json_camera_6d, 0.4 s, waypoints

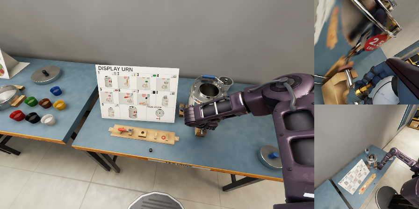R 230 110 656, 11 64 76, 90 -40 20, 9, tips 3 31 101, 20 56 105, 5 49 102, -8 36 47, -18 35 43. Base. Camera 673, 0 -63 -78
{"arm": {"position": [0.230, 0.110, 0.656], "rotation": [-0.428, -0.661, 0.616, 0.897, -0.395, 0.200], "gripper": 0.009, "thumb": [0.003, 0.031, 0.101], "index": [0.020, 0.056, 0.105], "middle": [0.005, 0.049, 0.102], "ring": [-0.008, 0.036, 0.047], "little": [-0.018, 0.035, 0.043]}, "base": [0.000, 0.000, 0.000]}

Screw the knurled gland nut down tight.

{"arm": {"position": [0.224, 0.103, 0.657], "rotation": [-0.437, -0.662, 0.609, 0.893, -0.398, 0.208], "gripper": 0.037, "thumb": [0.008, 0.011, 0.104], "index": [0.020, 0.068, 0.105], "middle": [0.005, 0.067, 0.105], "ring": [-0.008, 0.034, 0.054], "little": [-0.017, 0.033, 0.049]}, "base": [0.000, 0.001, 0.000]}
